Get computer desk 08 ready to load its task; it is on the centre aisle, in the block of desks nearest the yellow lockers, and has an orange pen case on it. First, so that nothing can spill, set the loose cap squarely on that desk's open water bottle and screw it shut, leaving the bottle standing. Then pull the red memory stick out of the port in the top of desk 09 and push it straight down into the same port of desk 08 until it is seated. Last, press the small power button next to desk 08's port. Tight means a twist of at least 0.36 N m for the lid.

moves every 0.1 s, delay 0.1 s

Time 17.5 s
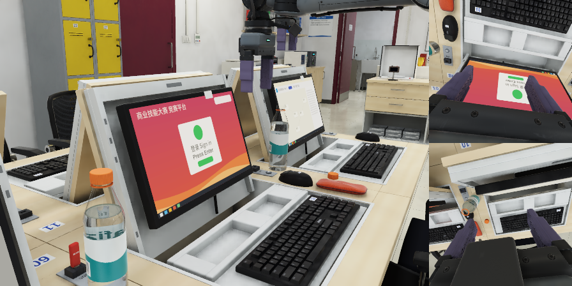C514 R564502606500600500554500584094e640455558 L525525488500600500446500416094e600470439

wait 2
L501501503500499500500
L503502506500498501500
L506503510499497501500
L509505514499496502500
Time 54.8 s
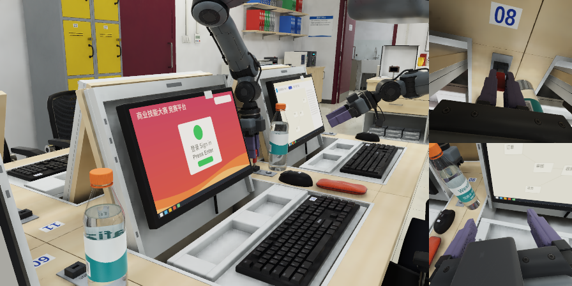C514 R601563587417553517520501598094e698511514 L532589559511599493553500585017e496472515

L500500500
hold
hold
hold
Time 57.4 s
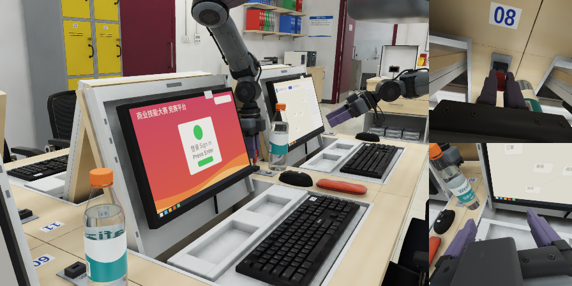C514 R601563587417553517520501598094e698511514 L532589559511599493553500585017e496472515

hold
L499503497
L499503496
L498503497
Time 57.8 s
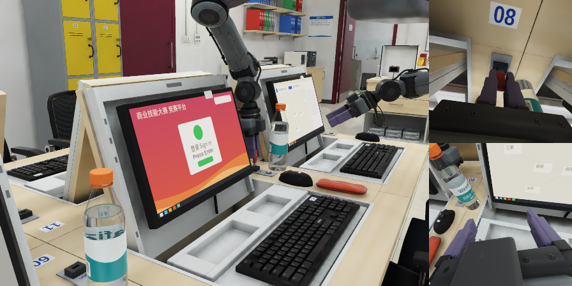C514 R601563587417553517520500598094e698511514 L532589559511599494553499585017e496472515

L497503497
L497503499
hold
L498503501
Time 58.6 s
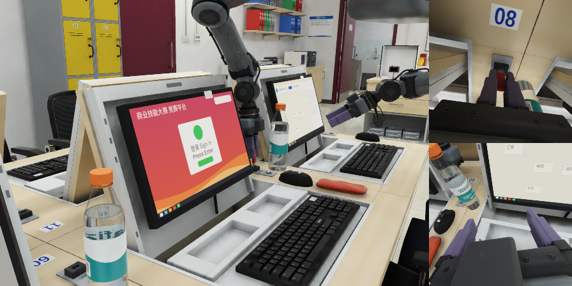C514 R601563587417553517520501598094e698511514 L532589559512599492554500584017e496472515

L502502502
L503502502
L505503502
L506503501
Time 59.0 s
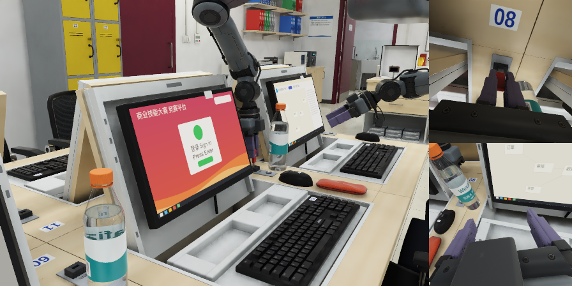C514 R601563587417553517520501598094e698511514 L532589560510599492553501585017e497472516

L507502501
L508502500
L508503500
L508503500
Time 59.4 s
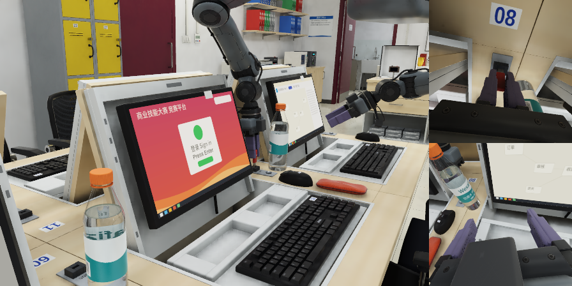C514 R600563587417553517520501598094e698511514 L532589559509599492553501584017e497472516

hold
L504501501
L503502501
L503502501501501498500
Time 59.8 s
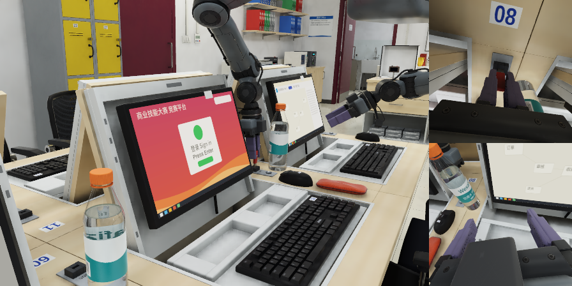C514 R601563587417553517520501598094e698511514 L533589559510599493554501584017e497473516

L503502501
L502502501500501500500
L502502501
L501503501500500500500
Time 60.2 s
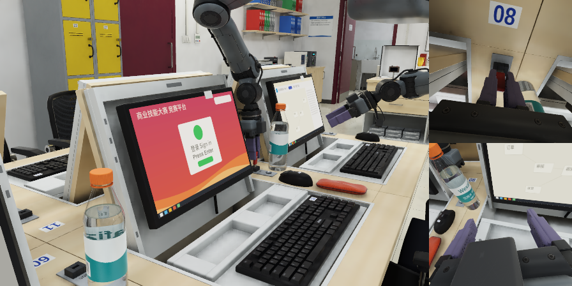C514 R601563587417553517520501598094e698511514 L533590559509599493555501584017e497473516

L501504501500500500500
L500504500500500501500
L500504500500500501500
L500503500
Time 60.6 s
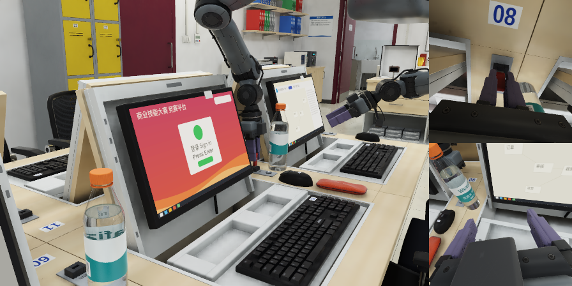C514 R601563587417553517520500598094e698511514 L533591559508599492555502584017e498474516

L500503500
L500504500
L500505500499500500500
L500506500
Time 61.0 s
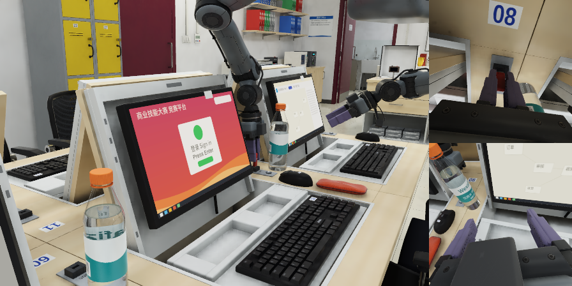C514 R601563587417553517520501598094e698511514 L533592559509599492555502584017e498474517

L501506499
L501506498500500500500
hold
L501505498499500499500
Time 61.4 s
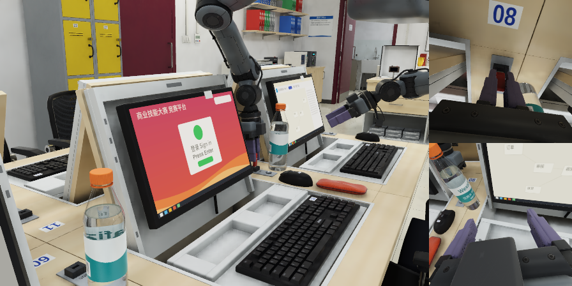C514 R601563587417553517520501598094e698511514 L533592559510599491555502584017e499474517

hold
L501500500500500501500
L501500500501500501500
hold
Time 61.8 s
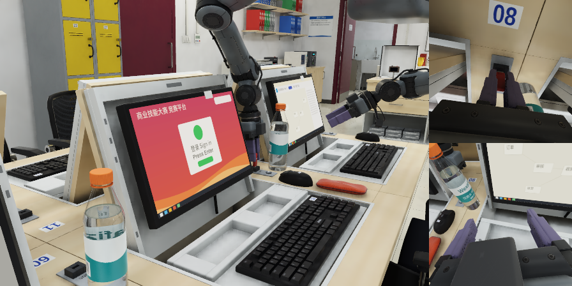C514 R601563587417553517520501598094e698511514 L533592559510599490555503584017e499474517

hold
hold
L501500500500500500513
hold
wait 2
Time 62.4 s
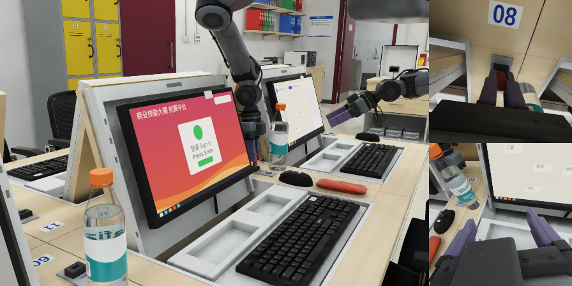C514 R601563587417553517520501598094e698511514 L533592559510599491555502584017e498474517

hold
hold
L500495500
L499484500
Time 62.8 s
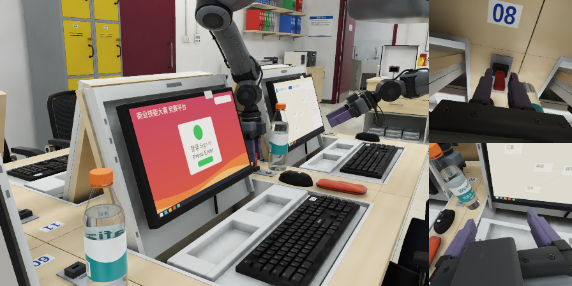C514 R601563587417553517520501598094e698511514 L533592559510599491555502584030e498474517

L498472501503502501500
L496462503508505502500
L496459503511508504470
L497460502513509504500
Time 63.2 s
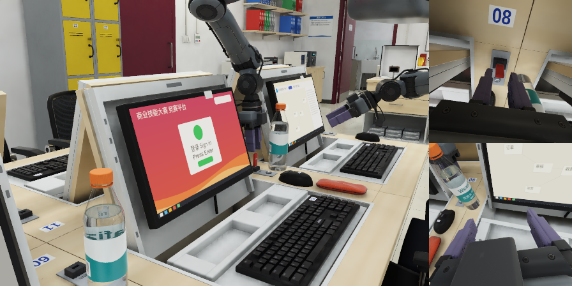C514 R601563587417553517520500598094e698511514 L532580560508600496558498582030e493467513

L504475496514508504500
L514497486515507505500e490499480
L524513477515507506500
L527518475516507506500
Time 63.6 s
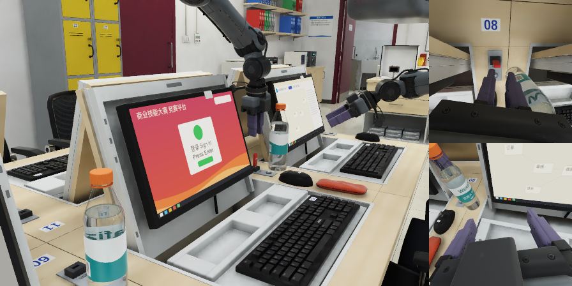C514 R601563587417553517520501598094e698511514 L534570558502599517568487572014e486461504

L522524482516506506500e500530476
L513532494514506507500e505537478
L505536503511506508500e510539482
L502534507509506508500e512535486
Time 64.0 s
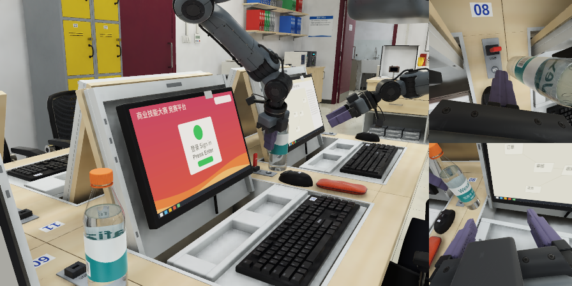C514 R601563587417553517520501598094e698511514 L543580551495592538576479561000e487473495

L500528507508505507500e512528491
L499523506507504505500e511522494
L499515504505502503500e507514497
Le504507499
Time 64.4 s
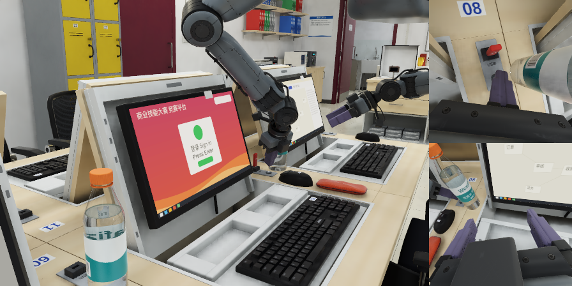C514 R601563587417553517520501598094e698511514 L544593553489587549583481553000e491486491

L499502502
hold
hold
L501500500
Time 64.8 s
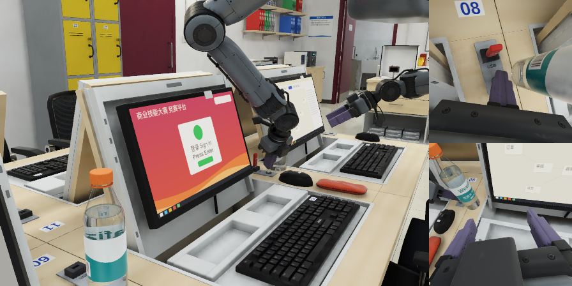C514 R601563587417553517520501598094e698511514 L544594554488585551583481552000e492487490

hold
L501500500
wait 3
L500501500
L500502500e501504496
L500503500e502506493
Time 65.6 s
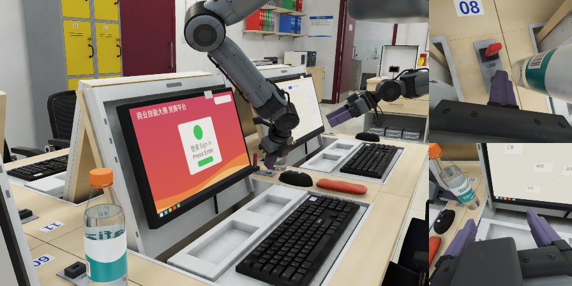C514 R601563587417553517520501598094e698511514 L544595554488585551583481552000e493488490

L500504500e502507492
L499505500e502506495
L499505500
L500505500
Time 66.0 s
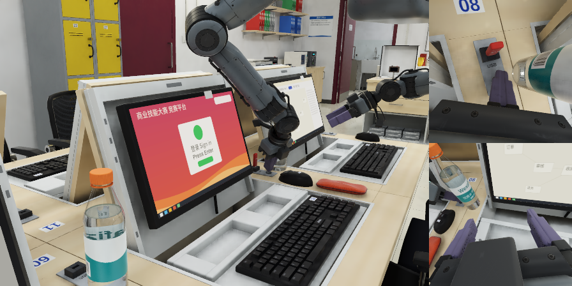C514 R601563587417553517520501598094e698511514 L544597554488585551583481552000e493490488

L500505500
L500505500
L500500500
hold
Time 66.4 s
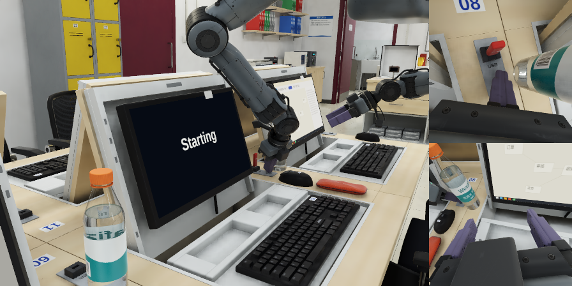C514 R601563587417553517520501598094e698511514 L544597554488585551583480552000e494491488

hold
hold
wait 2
L500490497
L500478492
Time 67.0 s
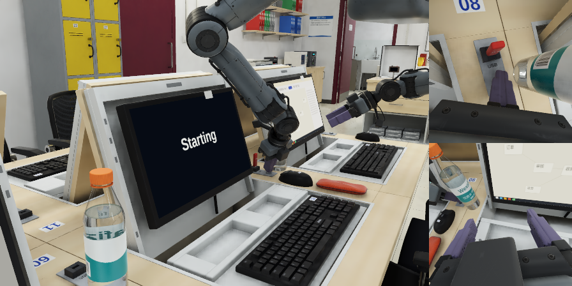C514 R601563587417553517520500598094e698511514 L544597554488585551583481552000e494491488

L501468486
L503462482499500500500
L510463477495501500500
L517468474491502499500
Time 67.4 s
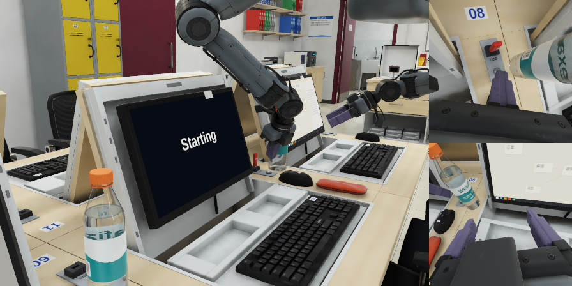C514 R601563587417553517520501598094e698511514 L545582547488586549583481552000e488484482

L519474476491501499500
L516479478492501500500
L515482479492501500540e507515498
L515483480493501500540e511517510
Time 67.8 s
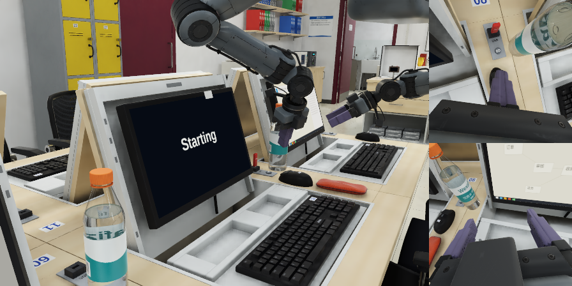C514 R601563587417553517520501598094e698511514 L553571536490592538584487552000e488484475

L514484482493501500540e513518525
L514484483493501499540e513510543
L513485485494501500540e509487568
L508488486494501501540e508467578
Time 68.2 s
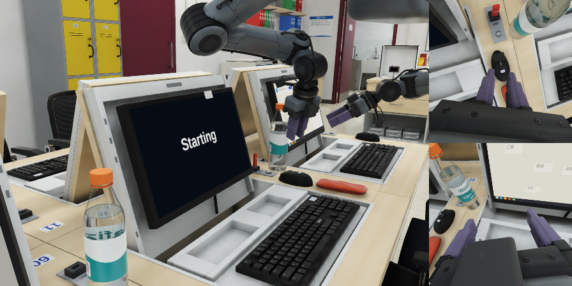C514 R601563587417553517520500598094e698511514 L560563528493595530585490551030e492490484

L501494492496500502540e505473553
L498499496498499501540
L499500498498500500527
L500500500499500500500
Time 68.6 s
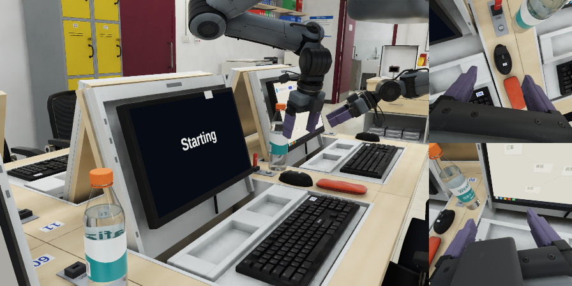C514 R601563587417553517520501598094e698511514 L561561525492596526585493551088e494480505

hold
hold
hold
hold
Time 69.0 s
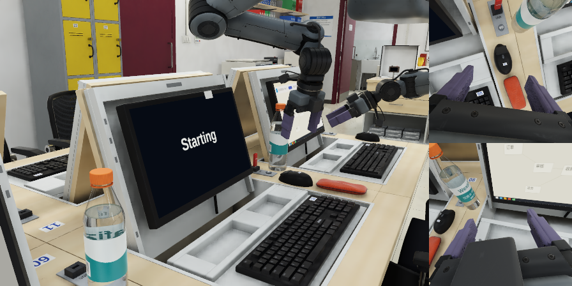C514 R601563587417553517520501598094e698511514 L561561525492596526585493551093e494480505

hold
hold
hold
hold
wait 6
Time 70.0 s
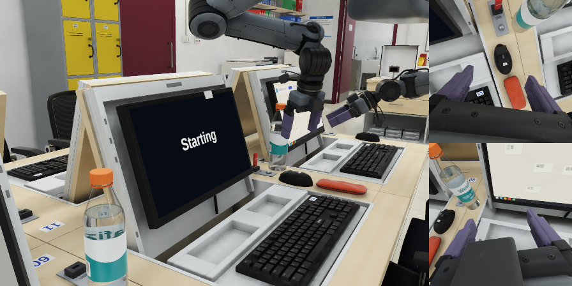C514 R601563587417553517520501598094e698511514 L561561525492596526585493551093e494480505

done
